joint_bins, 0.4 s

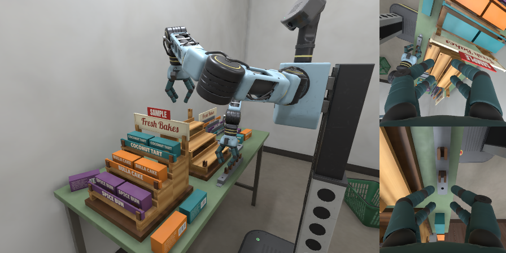R joints 84 4 -117 104 72 -51 -73, 305 97 75, 0 24 -97, -100 1 0, 29, tips 19 -22 131, 19 23 131, -19 23 131, -19 -22 131. L joints 103 70 -77 106 109 -100 -117, 443 282 407, 9 -23 -97, 93 37 0, 30, tips 19 23 131, 19 -23 131, -19 -23 131, -19 23 131. Torso joints 762. Base. Camera 6 907 532, 51 -80 -31, -85 -53 0

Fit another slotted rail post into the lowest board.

112 121 118 110 117 136 126 49 128 133 127 128 122 126 128 121 126 128 134 126 128 128 128 128 128 128 128 69 128 128 128 128 128 128 128 128 128 128 128 128 128 128 128 128
